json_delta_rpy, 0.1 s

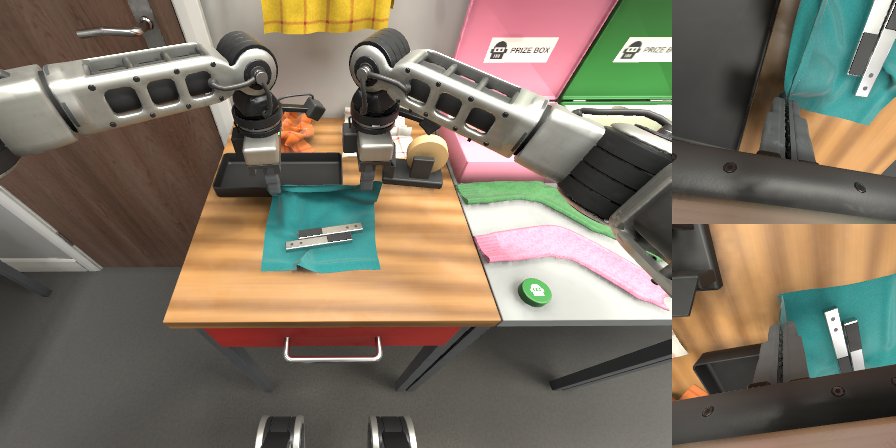R 508 -55 870, 0 0 -100, -100 -4 0, 2. L 501 112 869, 0 0 -100, -99 -11 0, 2. Base. Head 0 52. Camera 115 0 1248, 62 0 -79, 0 -100 0

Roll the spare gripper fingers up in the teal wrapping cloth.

{"right": {"position": {"x": 1.2, "y": 0.1, "z": -5.5}, "rotation": {"roll": 0.0, "pitch": 0.0, "yaw": -0.3}, "grip": 0.00}, "left": {"position": {"x": 2.0, "y": 0.2, "z": -4.9}, "rotation": {"roll": 0.0, "pitch": -0.2, "yaw": -0.6}, "grip": 0.00}}
